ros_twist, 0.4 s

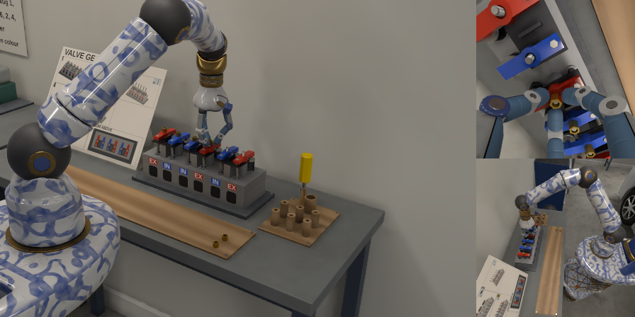R 568 -38 148, 0 0 -100, -51 86 0, 17, tips 0 -16 146, 14 8 146, -14 8 146. Base. Camera -567 -798 737, 78 46 -43, 52 -85 4

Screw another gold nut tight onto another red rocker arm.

twist: {linear: {x: 0.000, y: 0.000, z: 0.000}, angular: {x: 0.00, y: 0.00, z: -0.21}}
gripper: {position: 0.008}
thumb: {thumb_x: 0.000, thumb_y: 0.011, thumb_z: 0.000}
index: {index_x: -0.009, index_y: -0.004, index_z: -0.001}
middle: {middle_x: 0.009, middle_y: -0.006, middle_z: 0.000}
cmd_vel: {linear: {x: 0.000, y: 0.000}, angular: {z: 0.000}}
